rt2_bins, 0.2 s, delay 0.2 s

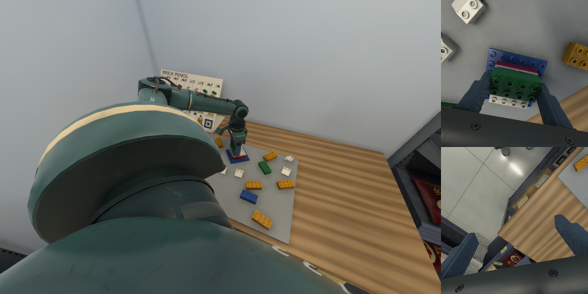R 346 -102 388, 0 0 -100, 0 100 0, 110. L 396 500 60, 0 0 -100, 27 96 0, 63. Base. Head 60 43. Camera 71 72 574, 36 63 -69, 87 -50 0

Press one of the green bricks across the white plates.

0 128 128 128 128 128 128 0 127 128 121 128 128 128 131 128 128 128 128 128
